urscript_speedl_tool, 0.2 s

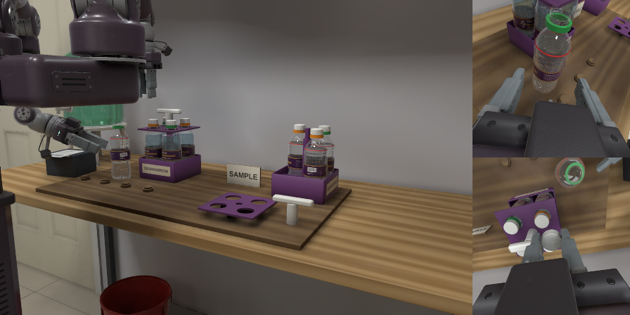R -277 39 1189, 2 100 1, -86 1 51, 30. L -422 197 1147, 90 42 5, 6 -1 -100, 80. Base. Camera 315, 0 20 98, 100 0 0

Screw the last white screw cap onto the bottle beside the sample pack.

speedl(in_tool([0.172, 0.164, 0.104, 0.01, 0.03, -1.26]), a=5) # right
rq_move(191) # right
speedl(in_tool([0.000, 0.000, 0.000, 0.00, 0.00, 0.00]), a=5) # left
rq_move(39) # left
set_base([0.000, 0.000, 0.00])
